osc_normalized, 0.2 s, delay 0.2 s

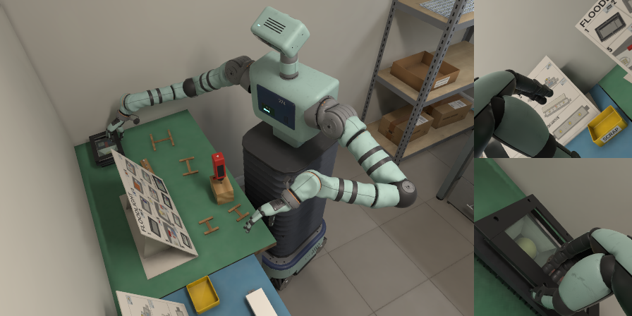R 507 -610 69, 7 -4 -100, 95 -30 8, 15, tips 14 25 104, 18 53 105, 4 53 105. L 463 266 232, 43 -12 -89, -86 23 -45, 81, tips 13 10 103, 18 -89 104, 3 -89 105. Base. Camera 917 692 1165, -46 -53 -71, -72 69 -4

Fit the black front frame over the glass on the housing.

[0.003, 0.004, -0.024, 0.027, -0.001, 0.015, 0.99, 0.000, 0.000, 0.000, 0.000, 0.000, 0.000, 0.000, 0.000, 0.000, 0.000, 0.000, 0.000, 0.000, 0.000, 0.000, -1.00, 0.000, 0.000, 0.000, 0.000, 0.000, 0.000, 0.000, 0.000, 0.000, 0.000, 0.000, 0.000]
